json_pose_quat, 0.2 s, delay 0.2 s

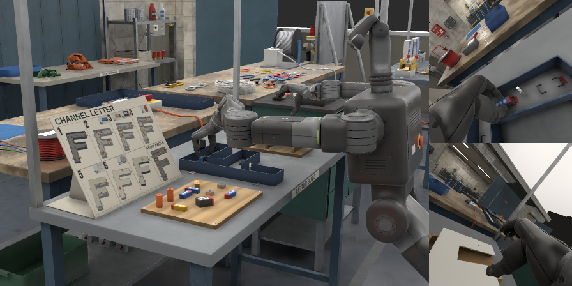R 490 -395 159, 60 -22 -77, 72 -26 64, 86, tips 15 -4 124, 21 98 125, 4 97 125, -12 98 122, -28 98 106. L 648 -9 16, 1 -1 -100, -99 -13 -1, 3, tips 15 -35 123, 16 -61 125, 6 -45 62, -10 -43 56, -22 -42 51. Base. Camera -293 1635 566, 46 -85 -25, -88 -48 1
{"right": {"position": [0.490, -0.395, 0.159], "rotation": [0.279, 0.770, 0.539, 0.195], "gripper": 0.086, "thumb": [0.015, -0.004, 0.124], "index": [0.021, 0.098, 0.125], "middle": [0.004, 0.097, 0.125], "ring": [-0.012, 0.098, 0.122], "little": [-0.028, 0.098, 0.106]}, "left": {"position": [0.648, -0.009, 0.016], "rotation": [0.001, 0.753, -0.658, 0.007], "gripper": 0.003, "thumb": [0.015, -0.035, 0.123], "index": [0.016, -0.061, 0.125], "middle": [0.006, -0.045, 0.062], "ring": [-0.010, -0.043, 0.056], "little": [-0.022, -0.042, 0.051]}, "base": [0.000, 0.000, 0.000]}

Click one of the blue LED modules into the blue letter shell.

{"right": {"rotation": [0.280, 0.770, 0.539, 0.195], "gripper": 0.087, "index": [0.021, 0.097, 0.125]}, "left": {"position": [0.650, -0.007, 0.016], "rotation": [0.005, 0.749, -0.663, 0.010], "gripper": 0.000, "thumb": [0.017, -0.047, 0.119], "index": [0.018, -0.049, 0.121], "ring": [-0.011, -0.042, 0.056], "little": [-0.021, -0.041, 0.052]}}
